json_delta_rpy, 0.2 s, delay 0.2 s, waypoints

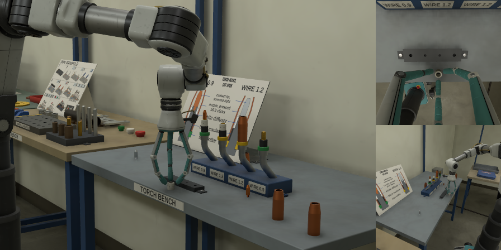R 384 -324 30, 0 0 -100, -64 -77 0, 29, tips 0 -22 199, 18 10 200, -18 10 200. Base. Camera -818 -1569 482, 70 69 -17, 70 -71 1

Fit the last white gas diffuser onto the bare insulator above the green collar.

{"arm": {"position": {"x": -0.4, "y": 0.4, "z": -12.3}, "rotation": {"roll": 0.0, "pitch": -0.1, "yaw": 0.0}, "thumb": {"thumb_x": 0.0, "thumb_y": -0.1, "thumb_z": 0.0}, "index": {"index_x": 0.1, "index_y": 0.0, "index_z": -0.1}, "middle": {"middle_x": -0.1, "middle_y": 0.0, "middle_z": -0.1}}, "base": {"forward": -0.2, "left": -0.5, "turn_left": 0.0}}
